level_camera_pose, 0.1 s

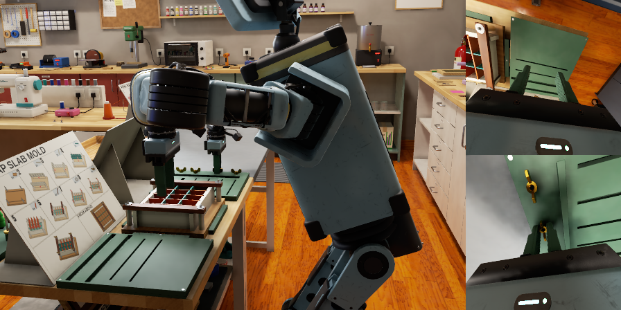R -69 539 1784, 0 100 0, -18 0 -98, 14. L -164 372 1102, 1 100 0, -19 0 -98, 50. Base. Camera 555, -1 26 97, 100 2 0
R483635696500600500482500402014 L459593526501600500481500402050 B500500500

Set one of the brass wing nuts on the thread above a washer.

R483634696500600500482500402000
